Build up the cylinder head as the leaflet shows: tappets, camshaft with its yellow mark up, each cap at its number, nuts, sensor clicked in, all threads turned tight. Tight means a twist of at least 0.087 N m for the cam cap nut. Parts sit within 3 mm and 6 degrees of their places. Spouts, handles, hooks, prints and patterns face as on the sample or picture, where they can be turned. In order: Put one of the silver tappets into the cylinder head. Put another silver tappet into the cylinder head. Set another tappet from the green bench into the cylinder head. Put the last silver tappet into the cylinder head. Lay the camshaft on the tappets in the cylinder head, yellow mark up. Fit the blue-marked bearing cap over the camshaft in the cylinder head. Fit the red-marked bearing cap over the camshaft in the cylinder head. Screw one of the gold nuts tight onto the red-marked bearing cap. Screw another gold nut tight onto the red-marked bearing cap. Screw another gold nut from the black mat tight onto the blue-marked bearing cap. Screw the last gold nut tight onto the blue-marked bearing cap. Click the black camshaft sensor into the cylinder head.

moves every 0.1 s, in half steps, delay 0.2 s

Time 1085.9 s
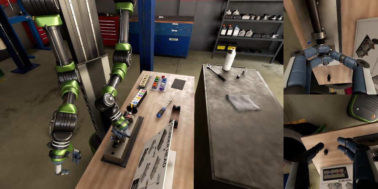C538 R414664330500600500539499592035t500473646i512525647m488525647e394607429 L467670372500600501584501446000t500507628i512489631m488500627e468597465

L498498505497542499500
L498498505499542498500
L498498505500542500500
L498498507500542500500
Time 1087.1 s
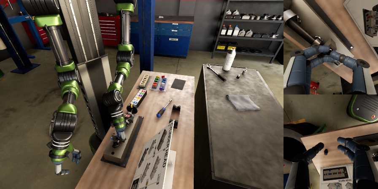C538 R414664330500600500539499592035t500473646i512525647m488525647e394607429 L467670373500600501535501406000t500507628i512489632m488501627e472601474

hold
hold
hold
L500498504499502498500
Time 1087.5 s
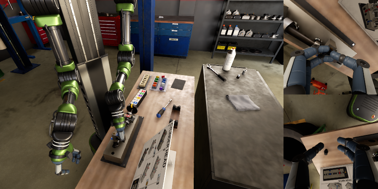C538 R414664330500600500539499592035t500473646i512525647m488525647e394607429 L467670373499600500525500403000t500507628i512489632m488501627e472601475

Lt500482486i500521486
hold
Lt500486490i500517490m500506496
Lt500495497i500506497m500502499
Lt500501500i500499500m500499500
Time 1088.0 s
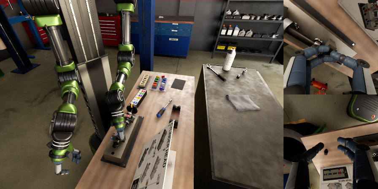C538 R414664330500600500539499592035t500473646i512525647m488525647e394607429 L467670373500600500525500403000t500507629i512489632m488501627e472601475

L500494504t500502500i500498500m500498500
L500492504t500504500i500496500m500496500
L499490503t500507500i500493500m500489501
Li500497499m500488502
